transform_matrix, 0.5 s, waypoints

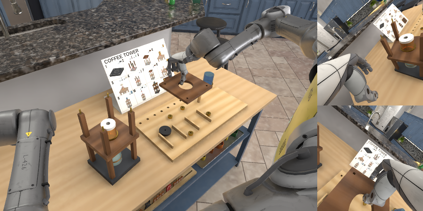R 577 -263 288, 0 0 -100, 98 -22 0, 28, tips 13 19 134, 17 78 135, 7 49 68, -11 47 60. L 726 286 262, 0 0 -100, -77 63 0, 60, tips 12 -13 134, 26 -89 135, 7 -89 135, -11 -44 71. Base. Camera 186 463 836, 42 -64 -65, -83 -56 2
right matrix: 0.220 0.975 0.002 0.577 0.975 -0.220 0.000 -0.263 0.001 0.002 -1.000 0.288; gripper: 0.028; thumb: 0.013 0.019 0.134; index: 0.017 0.078 0.135; middle: 0.007 0.049 0.068; ring: -0.011 0.047 0.060
left matrix: -0.635 -0.773 -0.003 0.726 -0.773 0.635 0.004 0.286 -0.002 0.005 -1.000 0.262; gripper: 0.060; thumb: 0.012 -0.013 0.134; index: 0.026 -0.089 0.135; middle: 0.007 -0.089 0.135; ring: -0.011 -0.044 0.071
base: 0.000 0.000 0.000

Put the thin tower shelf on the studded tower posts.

right matrix: 0.162 0.987 -0.002 0.649 0.987 -0.162 -0.003 -0.091 -0.004 -0.002 -1.000 0.350; gripper: 0.013; thumb: 0.015 0.046 0.128; index: 0.020 0.053 0.128; middle: 0.007 0.048 0.068; ring: -0.011 0.046 0.061
left matrix: -0.634 -0.773 -0.002 0.726 -0.773 0.634 0.002 0.287 0.000 0.003 -1.000 0.262; thumb: 0.013 -0.012 0.134; index: 0.025 -0.089 0.135
